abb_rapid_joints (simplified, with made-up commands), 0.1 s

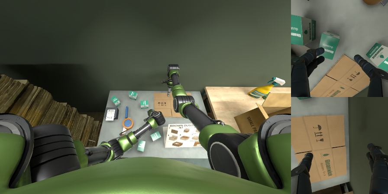R joints 0 39 48 0 -116 0, 667 -221 225, 21 0 -98, 98 0 21, 126, tips 0 -75 146, 12 74 147, -12 74 147. L joints -54 1 91 -41 -87 -93, 374 -58 152, 3 -1 -100, 85 52 2, 71, tips 0 44 146, 12 -44 147, -12 -44 147. Torso joints 816. Base. Head 0 60. Camera 101 -1 1025, 50 0 -87, 0 -100 0
T_ROB_R: MoveAbsJ [0.0,39.2,48.4,0.1,-115.5,0.0], v10, fine, tool0;
T_ROB_R: g_MoveTo 126.1;
T_ROB_R: Set_thumb [0.0,-74.9,145.6];
T_ROB_R: Set_index [11.5,73.6,146.7];
T_ROB_R: Set_middle [-11.5,73.6,146.7];
T_ROB_L: MoveAbsJ [-54.3,0.5,91.0,-41.1,-87.0,-93.2], v10, fine, tool0;
T_ROB_L: g_MoveTo 71.3;
T_ROB_L: Set_thumb [0.0,44.5,145.6];
T_ROB_L: Set_index [11.5,-43.9,146.5];
T_ROB_L: Set_middle [-11.5,-43.9,146.5];
Set_torso [815.9];
Set_base [0.0,0.0,0.0];
Set_head [0.1,59.9];

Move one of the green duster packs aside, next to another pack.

T_ROB_R: MoveAbsJ [0.0,39.3,48.3,0.1,-115.5,0.0], v10, fine, tool0;
T_ROB_L: MoveAbsJ [-59.3,-1.1,90.2,-39.6,-80.6,-99.7], v300, fine, tool0;
T_ROB_L: g_MoveTo 71.8;
T_ROB_L: Set_thumb [0.0,44.8,145.6];
T_ROB_L: Set_index [11.5,-44.5,146.7];
T_ROB_L: Set_middle [-11.5,-44.5,146.7];
Set_base [0.2,-0.1,0.0];
